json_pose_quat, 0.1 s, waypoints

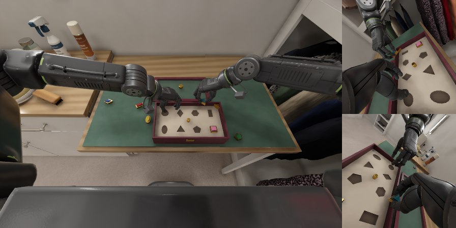R 465 -134 112, 1 3 -100, 22 98 3, 15, tips 12 22 104, 20 47 105, 5 52 105, -8 34 48, -18 34 43. L 421 1 114, 0 -3 -100, -41 91 -3, 34, tips 13 -16 105, 20 -63 106, 5 -63 105, -8 -33 54, -18 -33 49. Base. Head 0 57. Camera 124 -1 539, 54 0 -84, 0 -100 0
{"right": {"position": [0.465, -0.134, 0.112], "rotation": [0.005, 0.110, 0.994, 0.015], "gripper": 0.015, "thumb": [0.012, 0.022, 0.104], "index": [0.020, 0.047, 0.105], "middle": [0.005, 0.052, 0.105], "ring": [-0.008, 0.034, 0.048], "little": [-0.018, 0.034, 0.043]}, "left": {"position": [0.421, 0.001, 0.114], "rotation": [0.004, 0.208, -0.978, 0.016], "gripper": 0.034, "thumb": [0.013, -0.016, 0.105], "index": [0.020, -0.063, 0.106], "middle": [0.005, -0.063, 0.105], "ring": [-0.008, -0.033, 0.054], "little": [-0.018, -0.033, 0.049]}, "base": [0.000, 0.000, 0.000], "head": [-0.001, 1.000]}

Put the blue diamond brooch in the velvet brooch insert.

{"right": {"position": [0.395, -0.074, 0.112], "rotation": [-0.001, -0.096, 0.995, 0.019], "gripper": 0.001, "thumb": [0.013, 0.033, 0.102], "index": [0.018, 0.040, 0.103], "middle": [0.005, 0.049, 0.103], "ring": [-0.008, 0.034, 0.049]}, "left": {"position": [0.461, 0.131, 0.114], "rotation": [-0.003, 0.341, -0.940, 0.013], "ring": [-0.008, -0.033, 0.055], "little": [-0.018, -0.033, 0.050]}, "head": [0.003, 0.999]}
